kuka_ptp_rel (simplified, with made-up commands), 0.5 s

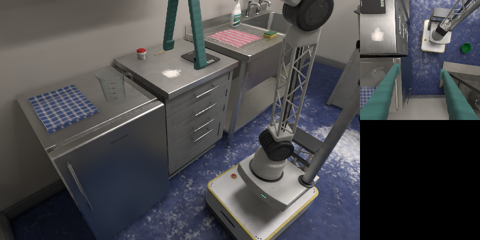R joints 28 3 62 0 114 -28, 533 -251 1070, 0 0 -100, 0 100 0, 190. Torso joints 145. Camera 999 417 1414, -43 -64 -63, -83 56 0

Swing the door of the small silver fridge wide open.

PTP_REL {A1 -1.18, A2 0.79, A3 1.20, A4 -0.10, A5 -2.46, A6 5.70}
GRIP(150.0)
